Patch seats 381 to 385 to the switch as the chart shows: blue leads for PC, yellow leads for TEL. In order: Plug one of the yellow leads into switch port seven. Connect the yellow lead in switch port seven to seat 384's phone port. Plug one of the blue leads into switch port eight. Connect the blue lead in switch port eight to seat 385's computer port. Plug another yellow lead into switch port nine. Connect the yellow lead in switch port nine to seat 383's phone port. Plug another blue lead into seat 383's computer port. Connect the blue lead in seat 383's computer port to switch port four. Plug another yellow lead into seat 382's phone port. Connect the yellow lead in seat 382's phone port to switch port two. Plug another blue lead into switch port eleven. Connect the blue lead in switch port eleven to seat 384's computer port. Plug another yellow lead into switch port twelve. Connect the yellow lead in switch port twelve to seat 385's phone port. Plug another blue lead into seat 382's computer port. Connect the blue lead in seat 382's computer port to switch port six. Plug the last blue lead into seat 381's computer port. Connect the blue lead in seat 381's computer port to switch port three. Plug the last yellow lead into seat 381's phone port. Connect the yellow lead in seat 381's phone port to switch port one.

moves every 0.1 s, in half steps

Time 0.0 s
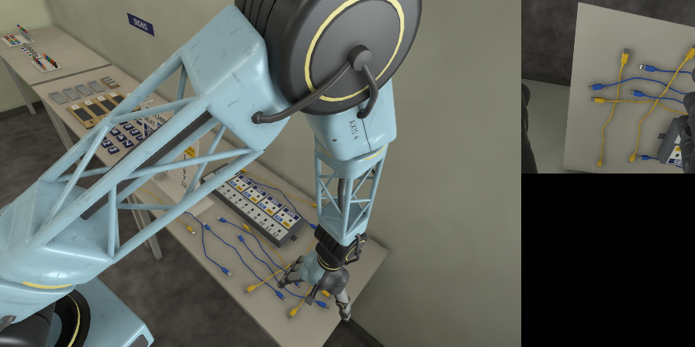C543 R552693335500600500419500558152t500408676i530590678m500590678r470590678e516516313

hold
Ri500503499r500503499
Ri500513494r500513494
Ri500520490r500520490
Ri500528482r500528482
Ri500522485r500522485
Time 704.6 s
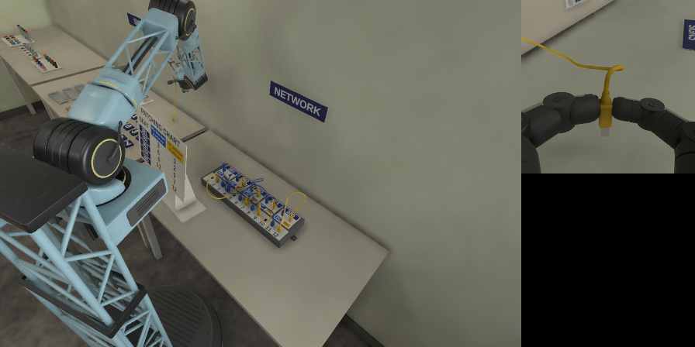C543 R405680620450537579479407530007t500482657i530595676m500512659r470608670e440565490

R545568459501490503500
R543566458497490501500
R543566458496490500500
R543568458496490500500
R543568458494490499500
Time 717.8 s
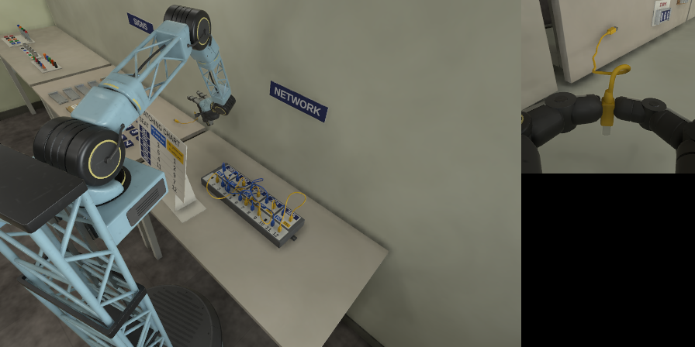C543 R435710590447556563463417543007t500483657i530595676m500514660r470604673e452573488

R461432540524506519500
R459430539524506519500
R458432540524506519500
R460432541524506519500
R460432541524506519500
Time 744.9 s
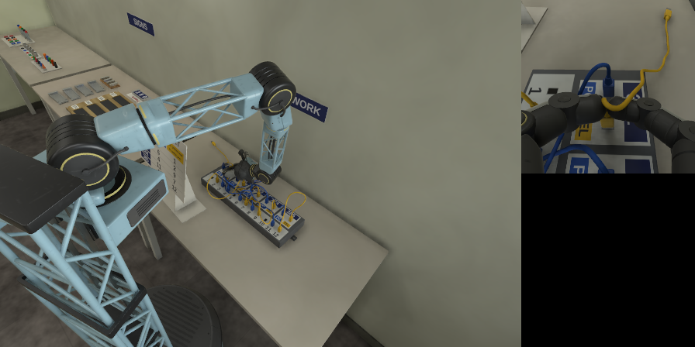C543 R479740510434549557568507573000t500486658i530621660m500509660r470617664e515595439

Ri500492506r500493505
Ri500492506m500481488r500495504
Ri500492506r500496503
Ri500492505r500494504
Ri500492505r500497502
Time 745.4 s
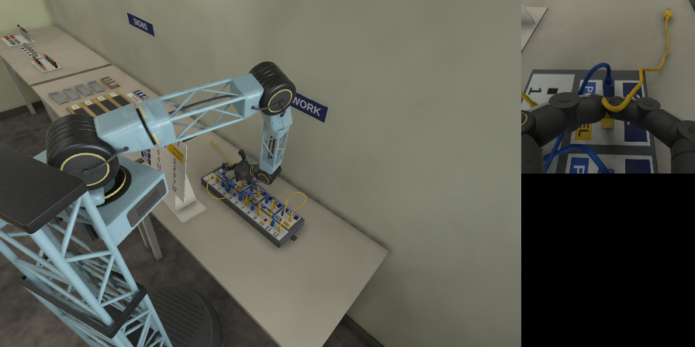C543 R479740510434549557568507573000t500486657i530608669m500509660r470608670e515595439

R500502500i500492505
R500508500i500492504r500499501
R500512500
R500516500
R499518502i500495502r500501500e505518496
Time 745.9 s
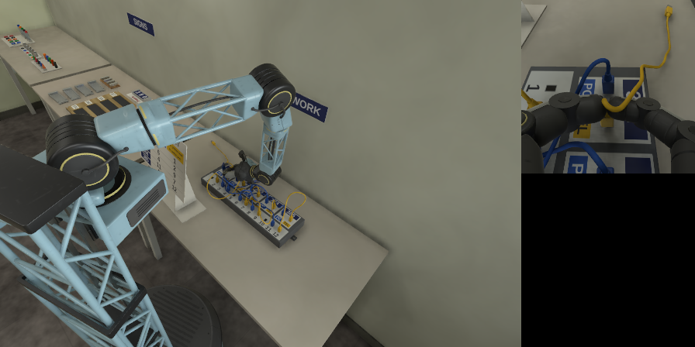C543 R479742510434549557568507573000t500486657i530599674m500509660r470607671e515596439

R497520501
R497518501
hold
hold
hold
R498510499
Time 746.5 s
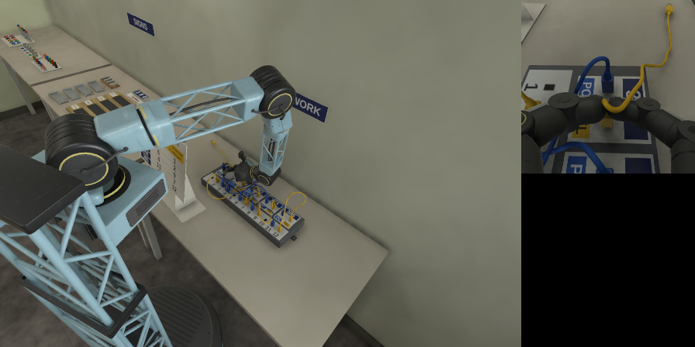C543 R479742510434549557568507573000t500486657i530595676m500509659r470607671e516597438

R498504499
R498500499
R498496499
hold
hold
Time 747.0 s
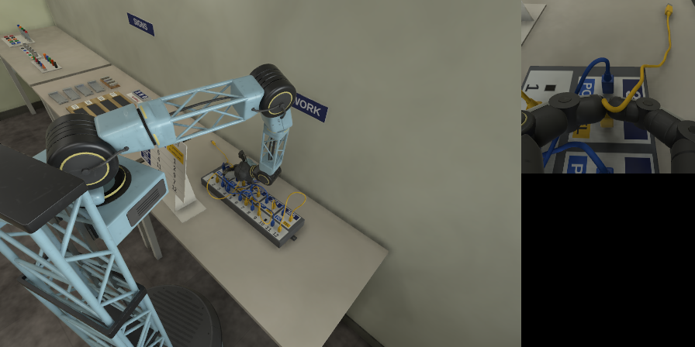C543 R479741510434549557568507573000t500487657i530595676m500509660r470607671e516596438

hold
Rt500509495i500502499m500484490r500503498
Rt500501497i500513493m500495495r500509493
Rt500493501i500525485m500508499r500515488
Rt500490502i500521487m500513500r500514489
Rt500490502i500516489m500513501r500513490
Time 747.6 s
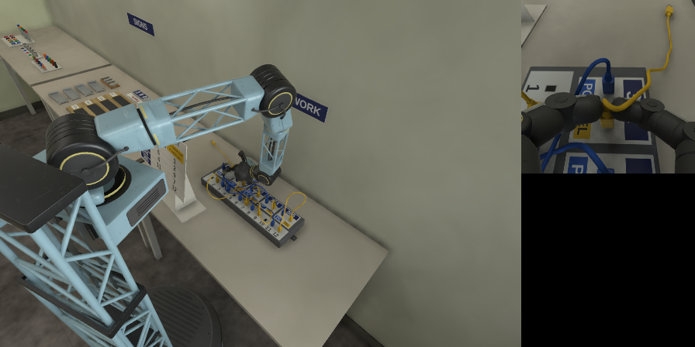C543 R479741510434549557568507573009t500482658i530616664m500514659r470615665e516597438

Rt500493500i500509493m500512501
Rt500497500m500508501r500505495
hold
Ri500501499
Rm500501501
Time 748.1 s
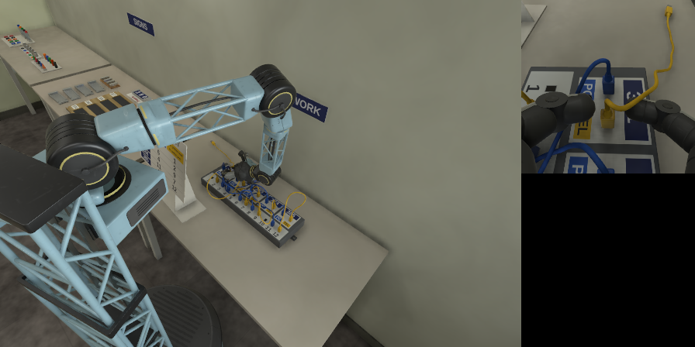C543 R479741510434549557568507573027t500476658i530623658m500526660r470624657e516596438

Rm500499501
Ri500502498
Rt500501500m500498500
Rm500498499
Rt500501499m500497499
hold
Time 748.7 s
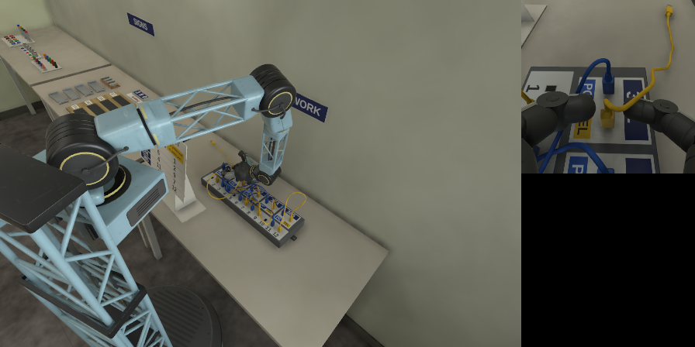C543 R479741510434549557568507573024t500476658i530623659m500523660r470625656e516596438

Rm500498500
Rm500498500
hold
hold
hold
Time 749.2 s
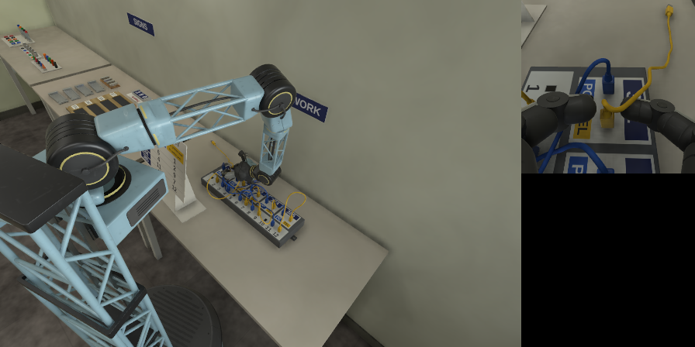C543 R479741510434549557568507573021t500477657i530623659m500521660r470625656e516596438

hold
R506496494501500498500t500498500m500502500
R513490489503500495500t500494500m500506500
R522482478506500494500t500491500m500511500
R530478473506500494500t500489501m500515500
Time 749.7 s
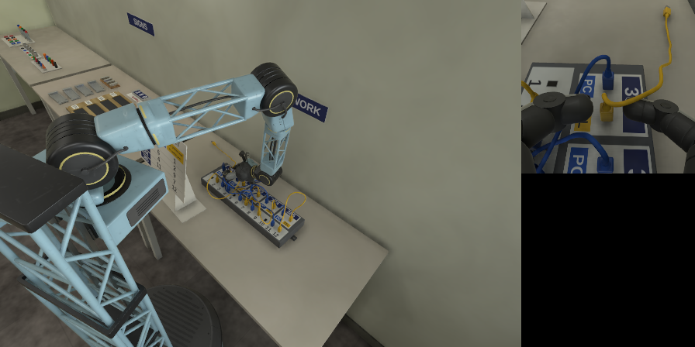C543 R481740507435550558568504573030t500473657i530623659m500526660r470625656e517594436

R534476469505500496500t500488504m500518503e514478469
R535476467t500488510m500512509e513482470
R531480471503500499500t500488513m500505511
R521484480t500489514m500507514
R511492490t500492510
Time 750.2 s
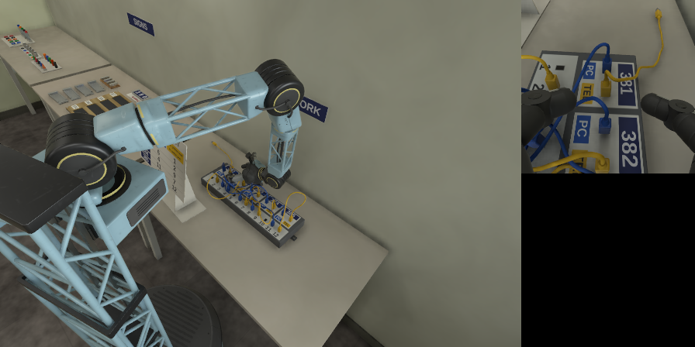C543 R489734500437549560569500573065t500455670i530623659m500544672r470625656e520589429

hold
Rm500501502
hold
hold
Rt500500499
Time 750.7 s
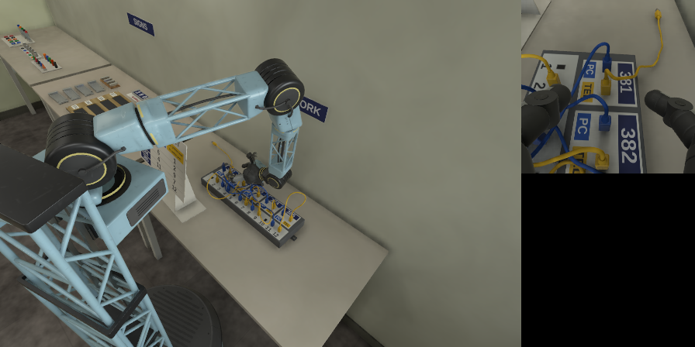C543 R490734500437549560569500573075t500450676i530623659m500548678r470625656e520588429

hold
R499488502502498497500t500502498i500502498m500497498
R500464504508492491500t500506493m500493493
R500434507516486481500t500509488m500491488e493436484
R499406509523480472500t500511484m500490485e490412473
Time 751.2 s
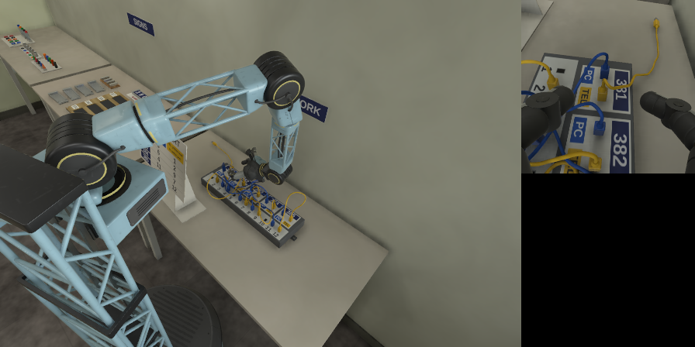C543 R490727500437550559564491576062t500456670i530622659m500541672r470625656e519581428

R498388508529476466500t500511488m500490489e482394467
R493384505531474463500t500508492m500490493
R485392503529472462500m500490498
R481402505528470461500t500503499m500494499e464402474
R478424510524468459500t500502501m500495500e463416483
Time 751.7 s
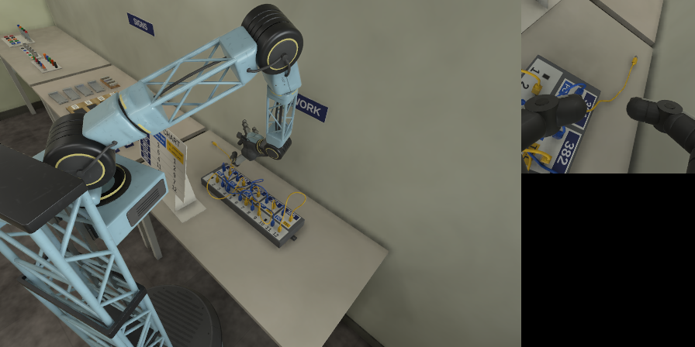C543 R488699502441556559535452581035t500468656i530622659m500526660r470625656e511553420

R477450524519468456500t500505502e460430502
R476478541511470453500t500500501m500496499r500499501e457448526
R479504560505472452500t500502499i500500499m500491497r500496504
R483526576501474450500t500502500i500503497m500501500r500500501
R487544590499478451500i500503497m500499500
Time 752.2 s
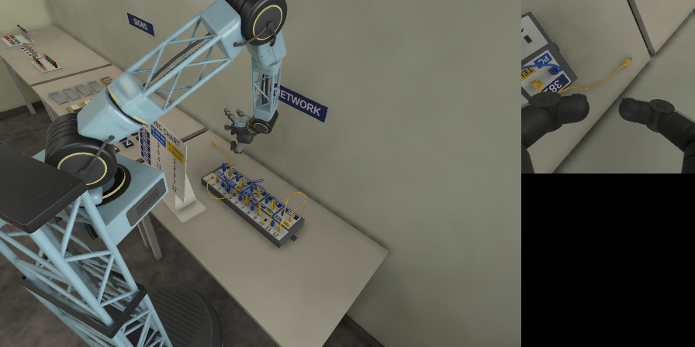C543 R483695514454573550489439578026t500471657i530620661m500520658r470623658e500541428

R486556596497484454500t500503501i500503497m500504502e458520587
R485560598496488459500i500503497
R484560595497492461500r500502498
R481562596497494461500i500503497
R476560597499492462500i500503497m500501500
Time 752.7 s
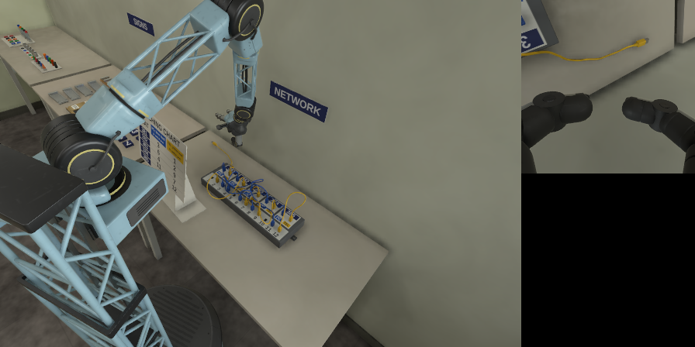C543 R479711539478587544458451577027t500473658i530618663m500523660r470623659e488549453

R474560596500490465500i500503497
R471558594500486468500i500503497
R466560594502482469500i500504496
R463560592503478471500i500505496
R460562588502474476500i500506495
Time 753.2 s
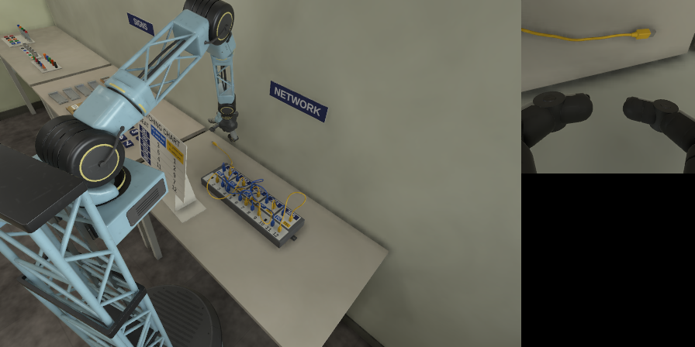C543 R472726564496591542435466568027t500474658i530616665m500524660r470623659e467563477

R457562581499466478500
R456564572497460482500i500505496e405574567
R458560561493454484500i500505496e412574555
R467554541486452487500i500505496e414572547
R468544527481450489500i500503497e414568540
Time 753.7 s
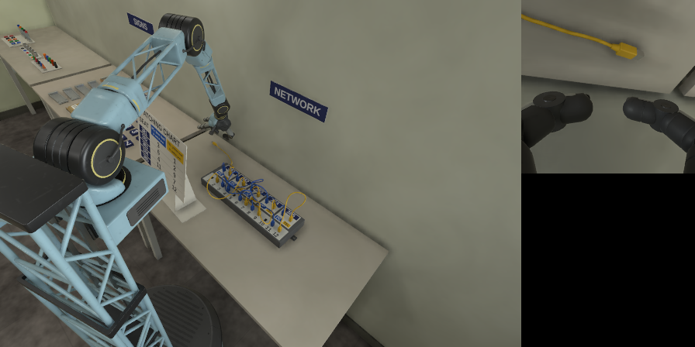C543 R461742581494593535410480538027t500474658i530623659m500524660r470623659e442582494

R469536517478450487500e413568535
R471528511474450485500e400568529
R471518506472452484500e390572526
R467514504472456484500e398570517
R473512503477466484500e421566512
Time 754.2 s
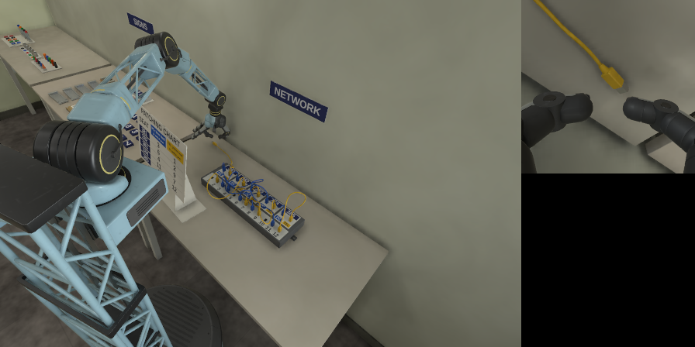C543 R453749583496599510400496497027t500474658i530624657m500524660r470623659e418600501

R484512500484478488500e443548506
R494508499492490493500
hold
hold
hold
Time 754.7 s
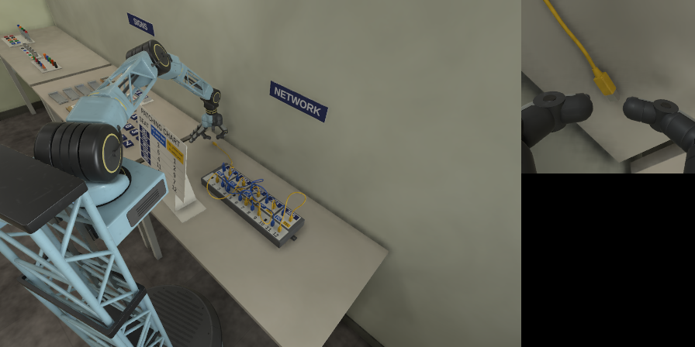C543 R451750583501600502401501487027t500474658i530624657m500524660r470623659e410607502

R504514498500492500500
R508528493499482502500
R511544493499476502500e509546501
R510548494499476502500e508550498
R502538497499484502500e506540497
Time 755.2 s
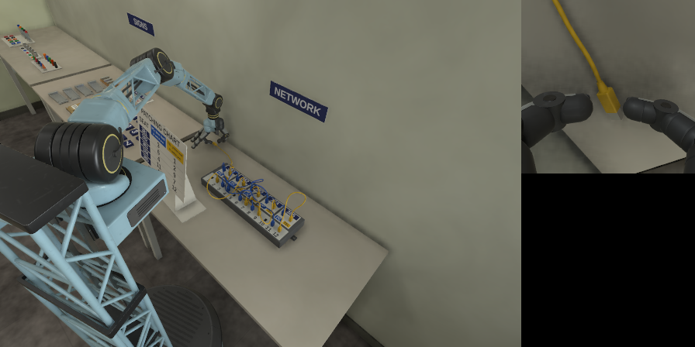C543 R453758582500600501404500472027t500474658i530624657m500524660r470623659e412615502

R503522499e506522497
R501512498e503512499
hold
hold
hold
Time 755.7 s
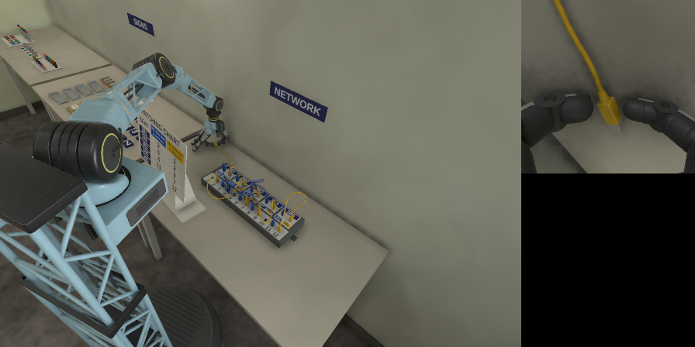C543 R453761582499600501405500470027t500474658i530624657m500524660r470623659e413618501

R500502500t500503500m500497500r500502498
R500500500t500504500m500495500
hold
Rt500504500m500495500
Rm500495500
Rt500503500
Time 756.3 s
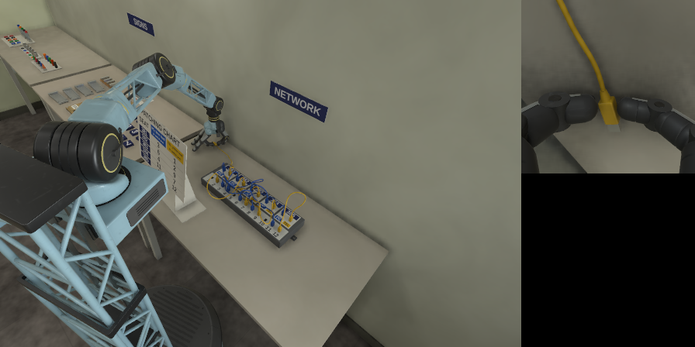C543 R453761582499600501405500470016t500478658i530624657m500518660r470622659e413618501

Rt500503500m500495500
Rt500499500m500499500
Rt500500499i500495504m500497498r500499500
R500500500i500493506r500496503
Rt500503499i500493506m500496498r500495504
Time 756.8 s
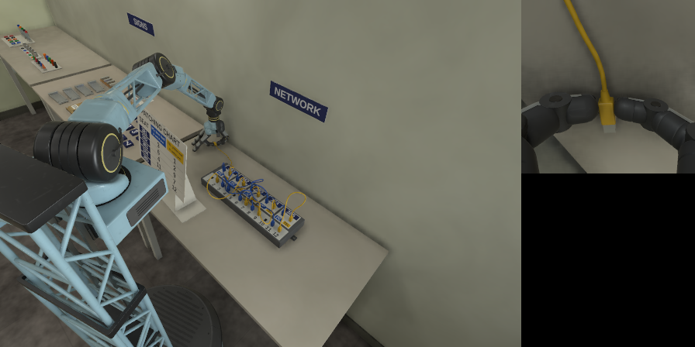C543 R453761582499600501405499470013t500479657i530621660m500515659r470619662e413618501

Ri500492506m500497499r500497503
R501500498501500498500i500492506r500498502
Ri500492506r500498501
R500502500i500492505m500497499
Ri500492505r500498501
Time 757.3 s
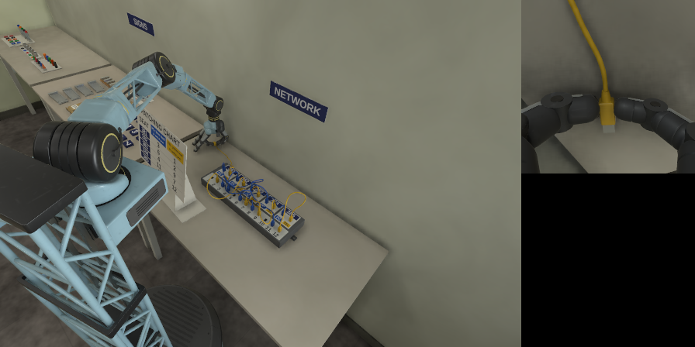C543 R453760582498600501405499470012t500480657i530615665m500515660r470614666e414617501

hold
Ri500493505
R503504499509498501500t500501500i500495504r500503498
R502504501519496504500i500497502m500498500r500504497
R501504498527496509500i500499500r500506495
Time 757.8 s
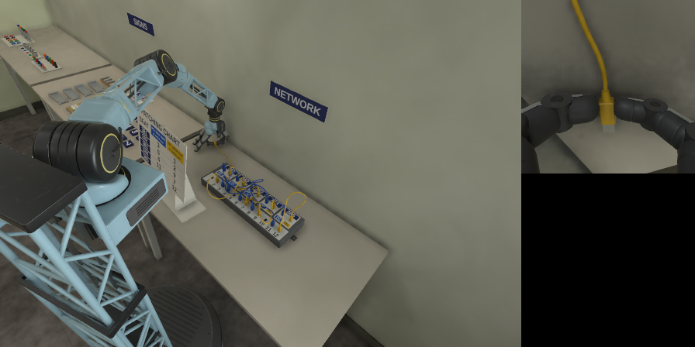C543 R453760582495600507405497468012t500480658i530614666m500515660r470612667e416613501

R499504497531496514500i500500499r500506495
R500504496531494514500t500501500i500501499m500498499r500506495
R502504497529494510500i500502499r500507494
R499502497527496509500i500501500r500507494
R499504497526496511500i500501500m500499499e620484466
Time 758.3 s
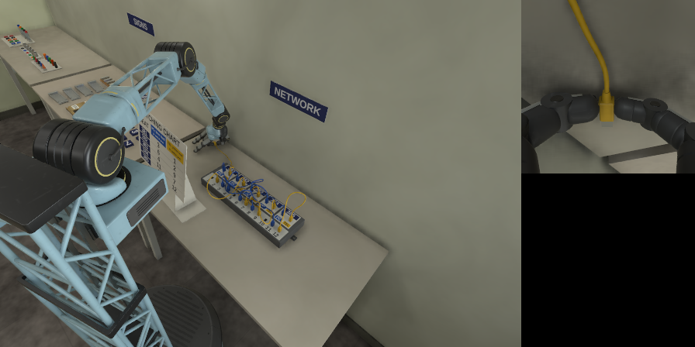C543 R452760582482594530407494464012t500480658i530619661m500515660r470614666e438602498

R501504498523496511500r500507494
R501504498523496511500i500499501
R498504499523496511500i500499501e634528442
R498504499523496511500
R500504500519498511500i500499501
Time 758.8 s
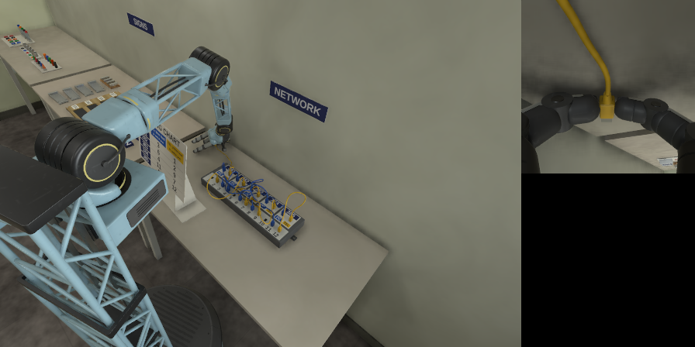C543 R452760582471584546409491460012t500480657i530623659m500515660r470617664e468605486

R499504502516498509500i500499500
R496502502511498504500
hold
R500504500
hold
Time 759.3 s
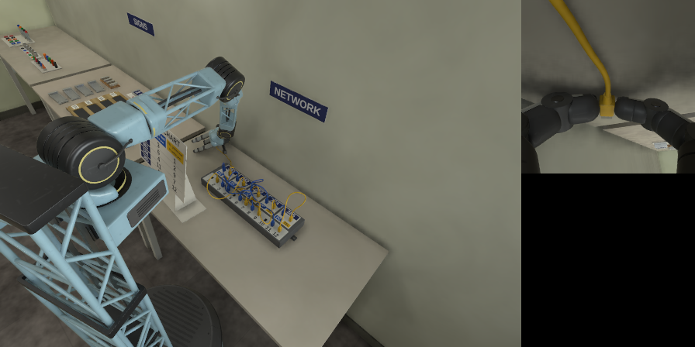C543 R451760583467579552410489458012t500480658i530621660m500515660r470617664e478610480

hold
R500504500503500499500
R500504500506500501500
R500506500510500503500
R500506500513500505500
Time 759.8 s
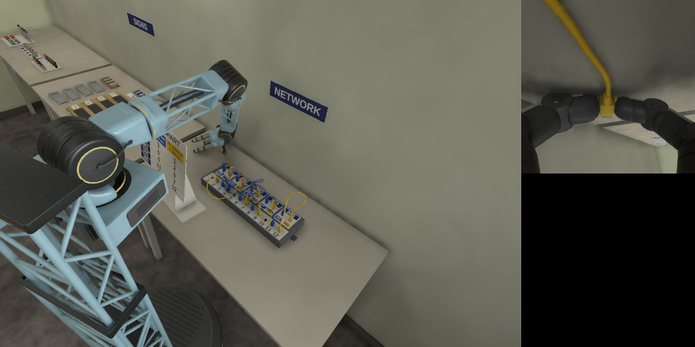C543 R451760583465577554410488458012t500480658i530620661m500515660r470617664e481613478

R500506500513502505500
R499506502511502504500
R499506502
R499506502505500499500
hold
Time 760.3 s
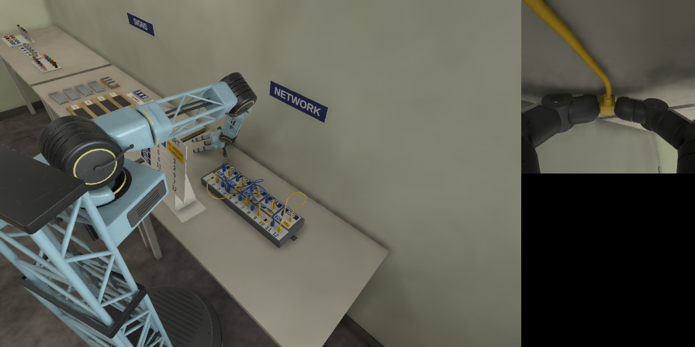C543 R451759583462571559410487458012t500480658i530620661m500515660r470617664e489619471

hold
R499480502m500496498r500505495
R498456499500500496500t500506497i500501500m500488494r500504497
R494442487493502484500t500512494i500499501m500480488r500501499
R487444471484504472500t500513492i500496503m500479487r500497502
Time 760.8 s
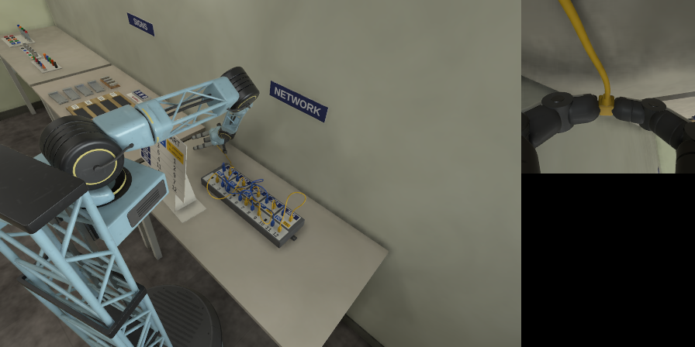C543 R451752582465574558410490458009t500481657i530619662m500513659r470618663e490611471

R487442462481504461500t500514492i500492506m500479486r500494504
R494444450479504453500t500514492i500492506m500477485r500495504e438370535
R502448441478504450500i500492505r500498501e407366548
R503456439478504450500i500494504e379374557
R504466438475502451500i500495503r500501499e372396553
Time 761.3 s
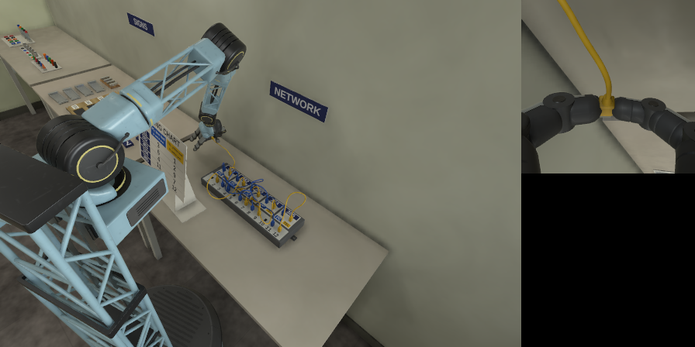C543 R451739569500590545410519461008t500482657i530608670m500513659r470605672e475581478

R503470435473500452500i500494503e371416547
R502470425469498454500e375432540
R497470417463496455500i500496502e387446531
R496468412458494457500i500495502e408462523
R497468406455494462500
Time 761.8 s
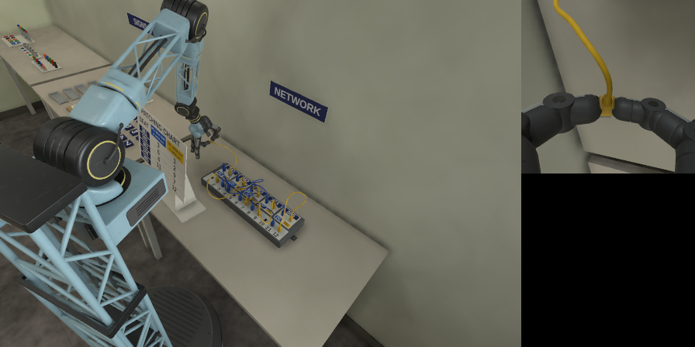C543 R452731549535592520424540449008t500482657i530601674m500513659r470603673e448564487

R498464404453496466500i500495502
R498462404450500466500i500496502
R500462409448502470500e467508513
R502464413447504476500
R510472423446508482500
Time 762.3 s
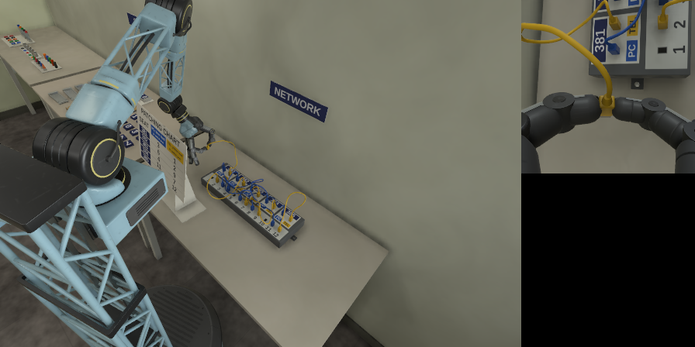C543 R452721523558580484436532431008t500482657i530595676m500513659r470603673e438562489

R517486436444512486500
R521508445445514491500
R521534448449516496500
R520560449462514498500
R515586458480508498500e512600519
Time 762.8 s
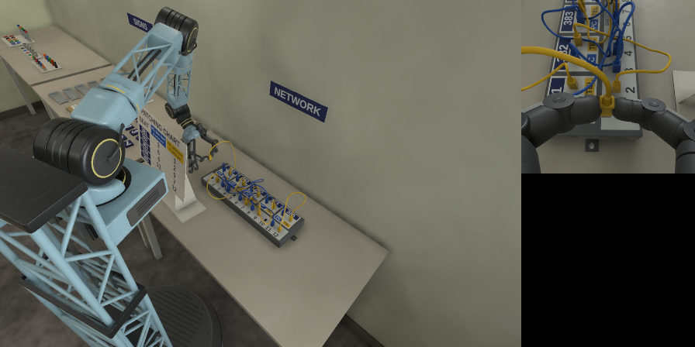C543 R457725507558561446429504430008t500482657i530595676m500513659r470603673e440581494

R512590468
R510576476
R505548484
R501522494
hold
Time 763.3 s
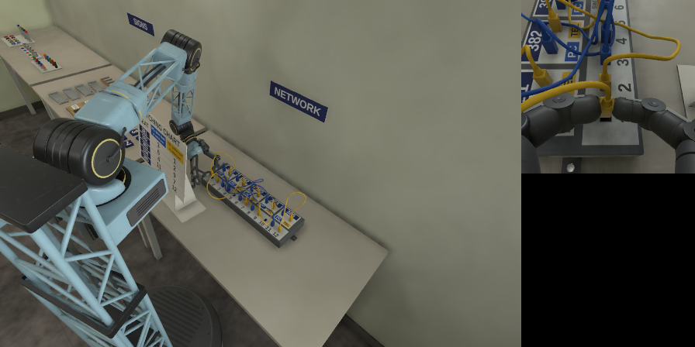C543 R459741502558559443428503430008t500482657i530595676m500513659r470603673e441595497

hold
hold
hold
R500504500501502505500
R498510499503504511500
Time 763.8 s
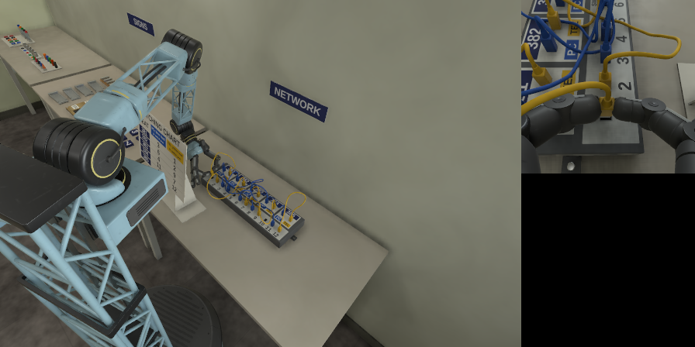C543 R459742502556561444428502431008t500482657i530595676m500513659r470603673e442595496

R501510498
R501508498t500515492m500475485
R500508500
R501510498
R501510498
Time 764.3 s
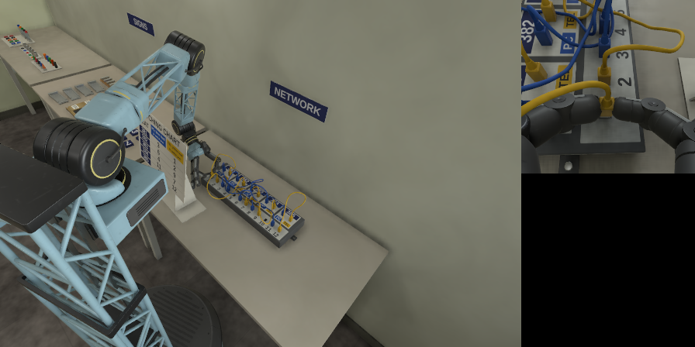C543 R459744501554562444427501432008t500482657i530595676m500513659r470603673e444596496

R501508498
R501506498
hold
hold
R501506498
R501510498
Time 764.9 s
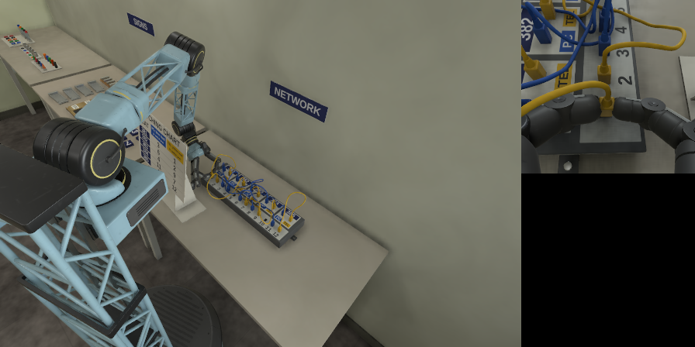C543 R459745501554563444427501432008t500482657i530595676m500513659r470603673e444597496

R501512498
R502514497
R504514498
R504512498
hold
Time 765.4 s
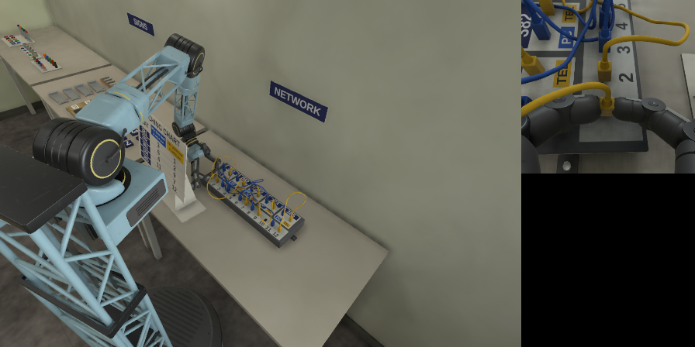C543 R459747502554563444427501431008t500482657i530595676m500513659r470603673e443599496

hold
R503514495
R503518495
R505516496
R503514495
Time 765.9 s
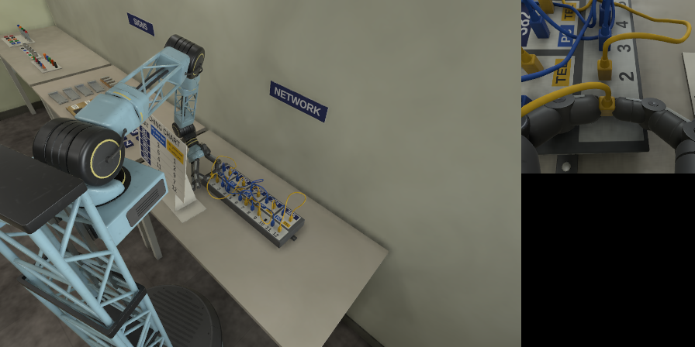C543 R459747502554563444427501431008t500482656i530595676m500513659r470603673e443599496

hold
hold
R502506497t500514493i500503498m500477486r500503498
R502500497t500507497i500514492m500488494r500508495
R502498497t500499500i500522487m500502499r500515489
R502496497t500496501i500522486m500506501r500515489
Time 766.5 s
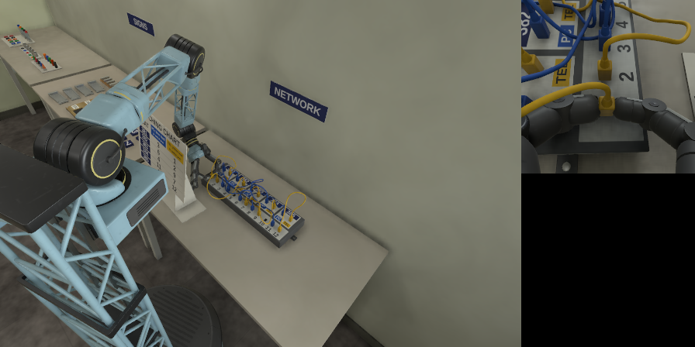C543 R459747502554563444427501431011t500481657i530610668m500514659r470611669e443599496

R502482497i500518487m500507501
R502468497498500499500t500497501m500506501e506478497
R503464499497500498500i500506495m500503501r500506495
R504470500t500500501m500501500r500504497
R502482501m500499500r500505496
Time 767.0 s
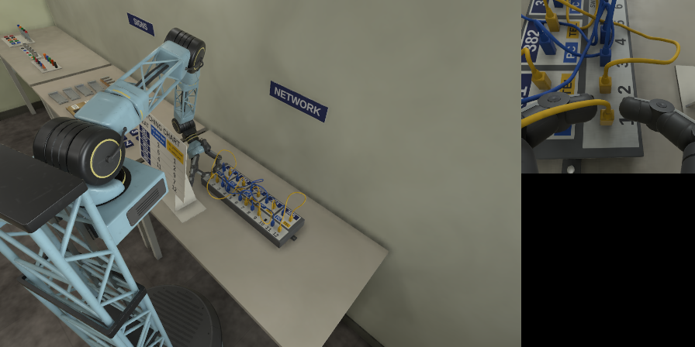C543 R460740501554561443427501431020t500478658i530624657m500521660r470615665e444594495

R500494500t500501500r500505496
Rr500505496
Rr500505496
Rr500505496
Rt500503500m500497500r500505496
